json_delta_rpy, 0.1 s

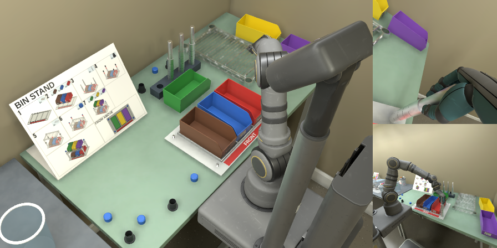R 272 -379 167, 1 1 -100, -38 -93 -1, 12, tips 13 26 104, 18 50 106, 3 50 105. Base. Camera -201 671 1146, 44 -51 -74, -75 -66 1

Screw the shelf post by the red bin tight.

{"arm": {"rotation": {"roll": 0.0, "pitch": 0.1, "yaw": -11.7}, "grip": 0.00}}
